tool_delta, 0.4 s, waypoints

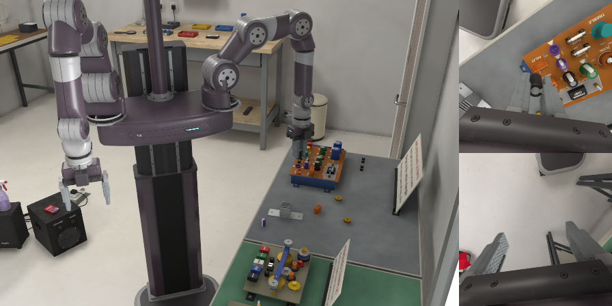R -401 693 1013, 0 100 0, 97 0 26, 94. L 256 812 1498, 0 100 -1, 87 0 49, 20. Base. Camera 938, -1 47 88, 100 1 0

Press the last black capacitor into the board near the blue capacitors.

R500500500 L531563500499501429480 B500500500
